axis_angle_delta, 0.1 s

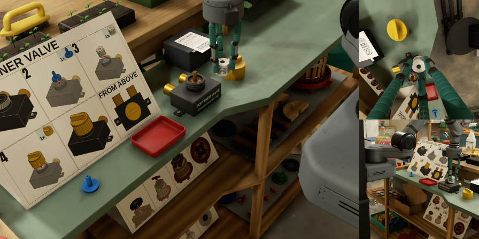R 539 -134 112, 0 0 -100, -91 -42 0, 35. Base. Camera -39 615 712, 55 -54 -64, -74 -67 -6

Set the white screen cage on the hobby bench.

position: -2.3 -2.8 -2.9; rotation: 0.00 0.00 -1.00 6.0; gripper: 0.0
base: 0.0 0.0 0.0
